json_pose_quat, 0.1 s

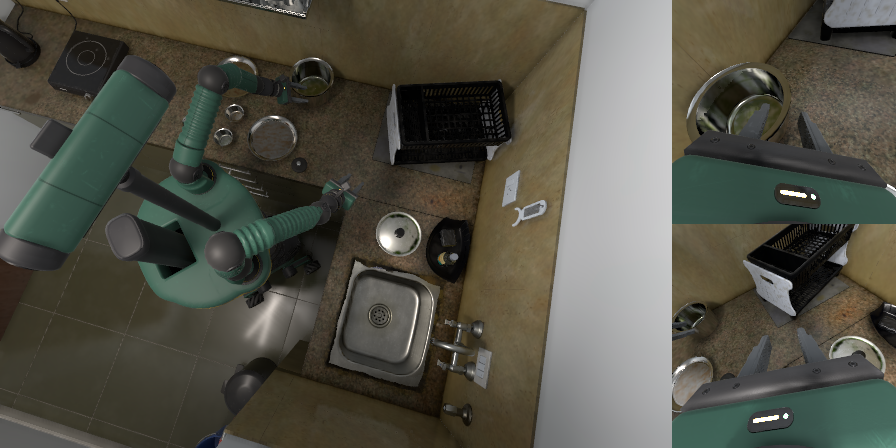R 562 -134 365, 70 31 -65, 41 -91 0, 46. L 632 426 139, 75 -11 -66, -41 -86 -31, 50. Base. Camera 318 -447 1445, 10 19 -98, 86 -50 -1
{"right": {"position": [0.562, -0.134, 0.365], "rotation": [0.087, -0.888, -0.188, -0.411], "gripper": 0.046}, "left": {"position": [0.632, 0.426, 0.139], "rotation": [0.058, -0.872, 0.260, -0.410], "gripper": 0.050}, "base": [0.000, 0.000, 0.000]}

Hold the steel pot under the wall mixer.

{"right": {"position": [0.563, -0.134, 0.364]}, "left": {"position": [0.661, 0.420, 0.113], "rotation": [0.059, -0.871, 0.259, -0.412], "gripper": 0.048}}
